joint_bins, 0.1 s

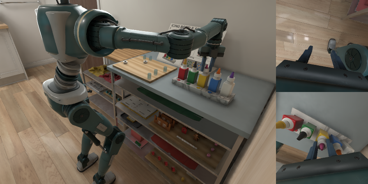R joints 86 69 -79 72 -94 97 -38, 476 -519 988, -1 0 -100, 64 -77 -1, 28. L joints 26 40 -117 73 -162 28 -86, 144 290 462, -1 0 -100, -1 -100 1, 61. Torso joints 395. Base. Camera -311 -790 1309, 61 59 -53, 70 -71 1

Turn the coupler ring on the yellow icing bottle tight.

131 128 124 128 130 127 170 54 128 128 128 128 128 128 128 142 128 128 128 128
